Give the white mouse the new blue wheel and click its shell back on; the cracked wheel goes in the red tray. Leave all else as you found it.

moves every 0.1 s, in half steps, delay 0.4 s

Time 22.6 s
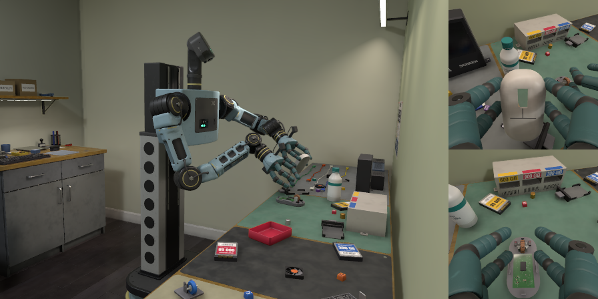C508 R570578565564557449438500422026t519479631i519521631m481521631r481479631e471576563 L586564601550557435421499439049t519532630i519467631m481465631r481534631e553535712

R510520491t500504499i500494498m500494498r500506498
Rt500498501i500502501m500502501r500498501
Rt500502499i500497499m500497499r500503499
Rt500503501i500499501m500498501r500502501
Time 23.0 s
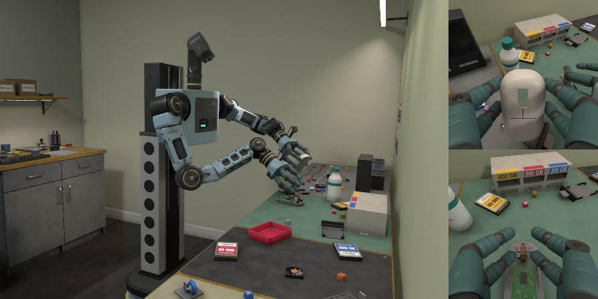C508 R574583562564557449438500421018t519483630i519517630m481517630r481483630e472576562 L586564601550557435421499439049t519532630i519467631m481465631r481534631e553535712

Ri500498501
Rt500503501i500498501m500498501r500502501
Rt500505500i500497501m500497501r500503501
Rt500505500i500496500m500496500r500504500
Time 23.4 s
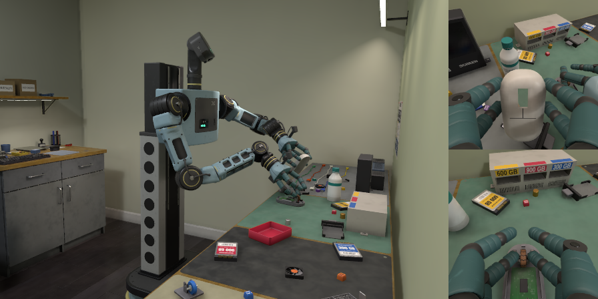C508 R576585561565557450439500421014t519484630i519514630m481514630r481486630e472576562 L586564601550557435421499439049t518532631i519467631m481465631r481534631e553535712

Rt500505500i500495500m500500501r500501500
Rt500505500i500495500m500501500r500499500
Ri500495500
R498496499t500502499i500497499m500494498r500505498
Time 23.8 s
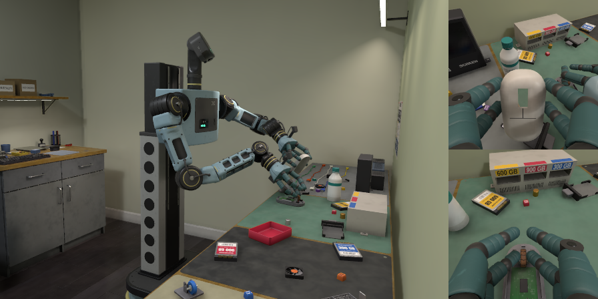C508 R576585561565557450439500421006t519489631i519512631m481511631r481489631e472576562 L586564601550557435421499439049t518532631i519467631m481465631r481534631e553535712

R498480499t500504498i500495497m500491497r500508497e508496494
R498460495r500508498e513494492
R490438480m500493498e514494486
R479428457500502500500i500495498e507496479
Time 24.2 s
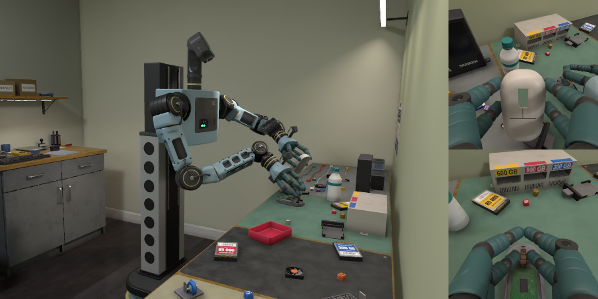C508 R576585561565558450439500421000t519494632i519508632m481512632r481488632e472576562 L586564601550557435421499439049t518532631i519467631m481465631r481534631e553535712

R463442425500504500500e485500465
R452466398500506500500e464504451
R443488382500508500500e446504442
R439498374500508500500t500502498i500496498e436502441
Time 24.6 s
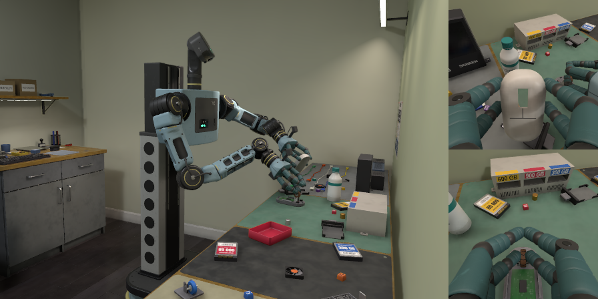C508 R576581560565557450439500421000t519495631i519507631m481510631r481490632e473575561 L586564601550557435421499439049t518532631i519467631m481465631r481534631e553535712

R438502371498508499500e434498442
R438502371498508499500t500502499e431496443
R438502371498510499500e433492444
R438502371e434488447
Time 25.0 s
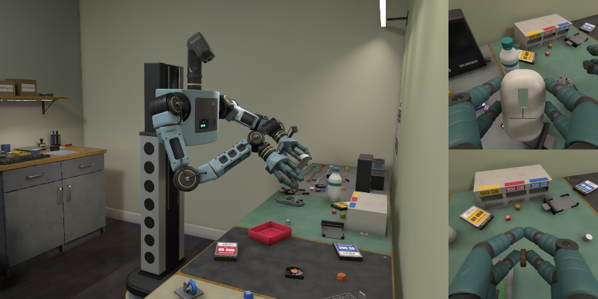C508 R568574544563558449437500422000t519495631i519507631m481510632r481490632e466576551 L586564600550557435421499439049t518532631i519467631m481465631r481534631e553535712

R438504371500508500500e435484451
R438504371500508500500e436480454
R438502371500508500500e439476457
R440502372498508499500e442474460
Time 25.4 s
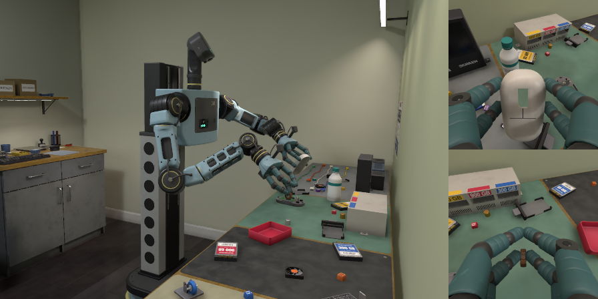C508 R560574526562558446434500425000t519494631i519507630m481510632r481490632e458575544 L586564600550557435421499439049t518532631i519467631m481465631r481534631e553535712

R442502377498508499500e449474465
R445502387498508499500e456474469
R454502409e466480475
R467500433500506500500e477484481
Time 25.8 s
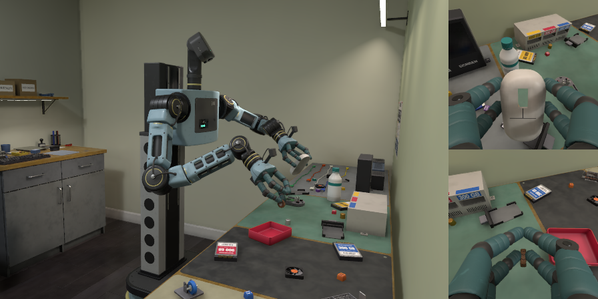C508 R549575502559558444431500428000t519494631i519507630m481510632r481490632e445571535 L586564600550557435421499439049t518532631i519467631m481465631r481534631e553535712

R480500461
R490498481t500502499
hold
hold
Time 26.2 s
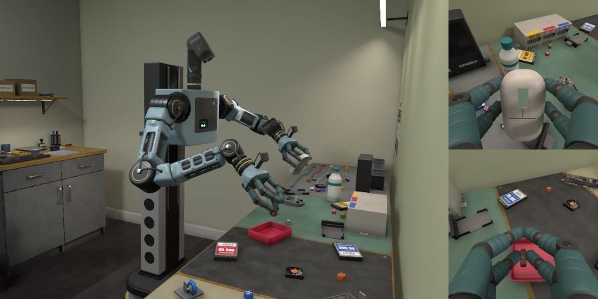C508 R542576486557557442429500430000t519494631i519507630m481510632r481490632e439568531 L586564600550557435421499439049t518532631i519467631m481465631r481534631e553535712

hold
hold
hold
hold
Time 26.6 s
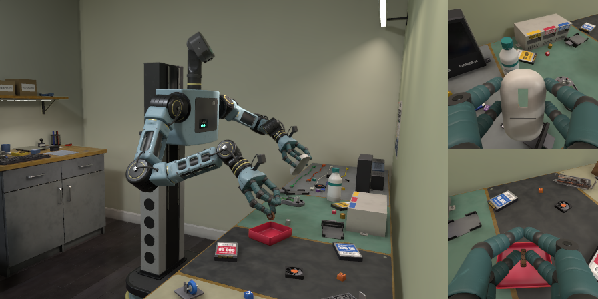C508 R540576481556558441427500431000t519494631i519507630m481510632r481490632e437567530 L586564600550557435421499439049t518532631i519467631m481465631r481534631e553535712

R499498502
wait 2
R499514502
R500530500
R501548498i500497498
R499556496498498499500
R499552496i500497499
R499540497t500501499
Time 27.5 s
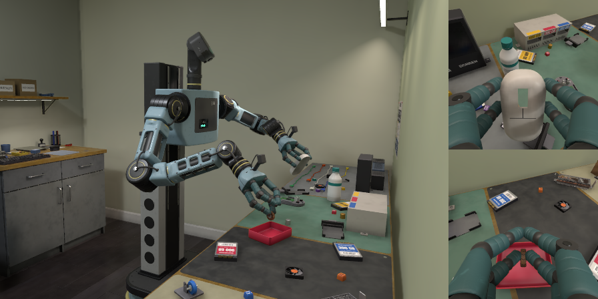C508 R540577481556558441427500431000t519494631i519507630m481510632r481490632e438567530 L586564600550557435421499439049t518532631i519467631m481465631r481534631e553535712

R499524497t500496500i500502500m500498498r500502498
Rt500487501i500511501m500507499r500493499
Rt500482501i500517501m500513500r500487500
Ri500515501m500513500r500487500
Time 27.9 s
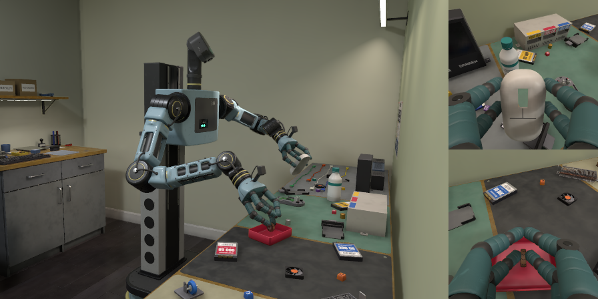C508 R540586481557557441428500431000t519494630i519508630m481510632r481490632e436569533 L586564600550557435421499439049t518532631i519467631m481465631r481534631e553535712

Ri500509500
hold
Rr500499500
R499496502t500501500i500499500
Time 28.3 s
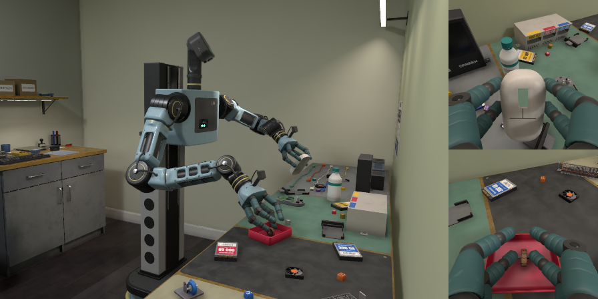C508 R540587480557557441428500431023t519480631i519519631m481518631r481482631e436569534 L586564600550557435421499439049t518532631i519467631m481465631r481534631e553535712

R499480502i500499500
R496460499e502490482
R486438485500502500500e497482471
R470426464
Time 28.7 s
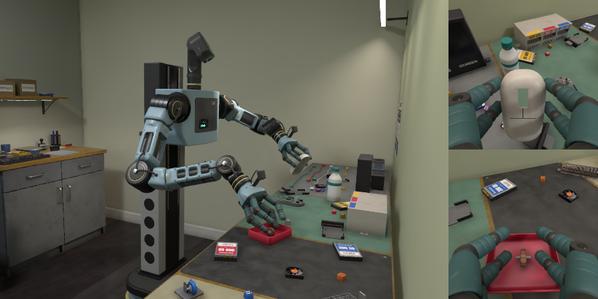C508 R540588480557557441428500431033t519475631i519525631m481524631r481476631e436569534 L586564600550557435421499439049t518532631i519467631m481465631r481534631e553535712

R451442436500504500500
R432466412500504500500
R420490397500506500500e451466478
R414500391500506500500e450464480
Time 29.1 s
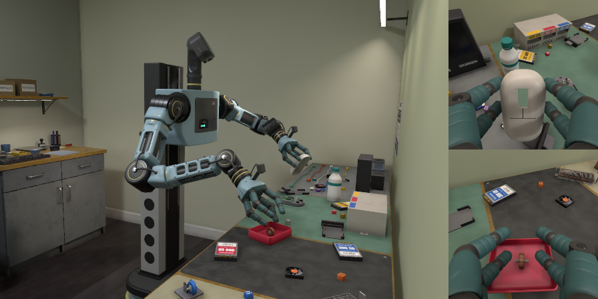C508 R539581479556557441428500431032t519476631i519524631m481524631r481476631e436568532 L586564600550557435421499439049t518532631i519467631m481465631r481534631e553536712

R413504388500508500500e455466482
R411504387497508501500e461466484
R411504387497508501500
R411504387498508499500
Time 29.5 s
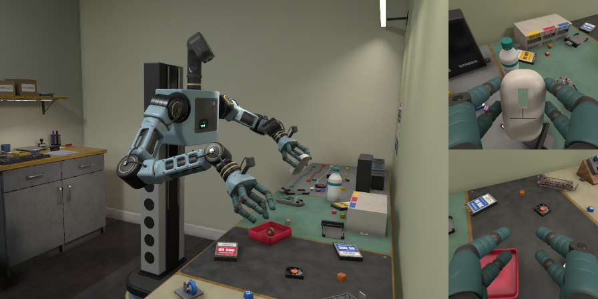C508 R527576463555558439426500433032t519476631i519524631m481524631r481476631e429562526 L586564600550557435421499439049t518532631i519467631m481465631r481534631e553536712

R412504390500508500500
R413504388500508500500e486464474
R411504387e490460469
R412504390498508499500e497458467
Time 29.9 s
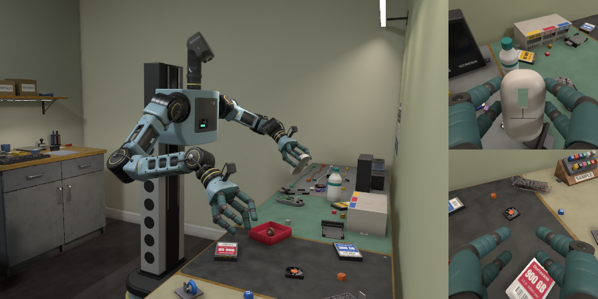C508 R515577447553557437424500435031t519476631i519524631m481524631r481476631e424558524 L586564600550557435421499439049t518532631i519467631m481465631r481534631e553535712

R415502393498508499500
R421502401498508499500
R435500421
R451500442499504502500
